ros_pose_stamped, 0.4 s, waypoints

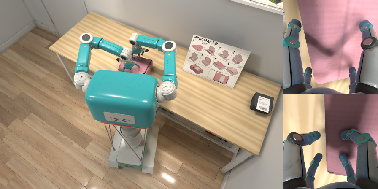R 513 8 93, 15 -3 -99, -54 83 -11, 55, tips 0 -34 123, 34 0 123, 0 34 123, -35 0 123. L 355 39 96, 14 -3 -99, 83 55 10, 126, tips 0 71 124, 73 0 123, 0 -73 123, -71 0 124. Base. Camera -608 -283 1322, 52 13 -84, 17 -98 -5
right_pose: {position: {x: 0.5132, y: 0.0080, z: 0.0931}, orientation: {x: -0.286, y: 0.955, z: -0.037, w: 0.068}}
right_gripper: {position: 0.0547}
right_thumb: {thumb_x: 0.0000, thumb_y: -0.0344, thumb_z: 0.1228}
right_index: {index_x: 0.0342, index_y: 0.0000, index_z: 0.1230}
right_middle: {middle_x: 0.0000, middle_y: 0.0337, middle_z: 0.1229}
right_ring: {ring_x: -0.0347, ring_y: 0.0000, ring_z: 0.1233}
left_pose: {position: {x: 0.3554, y: 0.0391, z: 0.0962}, orientation: {x: 0.475, y: 0.877, z: 0.019, w: 0.069}}
left_gripper: {position: 0.1261}
left_thumb: {thumb_x: 0.0000, thumb_y: 0.0711, thumb_z: 0.1240}
left_index: {index_x: 0.0728, index_y: 0.0000, index_z: 0.1234}
left_middle: {middle_x: 0.0000, middle_y: -0.0729, middle_z: 0.1229}
left_ring: {ring_x: -0.0709, ring_y: 0.0000, ring_z: 0.1240}
base: {forward: 0.0000, left: 0.0000, turn_left: 0.000}

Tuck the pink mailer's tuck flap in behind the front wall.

right_pose: {position: {x: 0.5135, y: 0.0081, z: 0.0910}, orientation: {x: -0.286, y: 0.955, z: -0.037, w: 0.068}}
right_gripper: {position: 0.0557}
right_thumb: {thumb_x: 0.0000, thumb_y: -0.0346, thumb_z: 0.1229}
right_index: {index_x: 0.0344, index_y: 0.0000, index_z: 0.1236}
right_middle: {middle_x: 0.0000, middle_y: 0.0341, middle_z: 0.1232}
right_ring: {ring_x: -0.0348, ring_y: 0.0000, ring_z: 0.1232}
left_pose: {position: {x: 0.3614, y: 0.0378, z: 0.1362}, orientation: {x: 0.472, y: 0.880, z: 0.015, w: 0.045}}
left_thumb: {thumb_x: 0.0000, thumb_y: 0.0725, thumb_z: 0.1238}
left_index: {index_x: 0.0723, index_y: 0.0000, index_z: 0.1236}
left_middle: {middle_x: 0.0000, middle_y: -0.0724, middle_z: 0.1233}
left_ring: {ring_x: -0.0724, ring_y: 0.0000, ring_z: 0.1238}
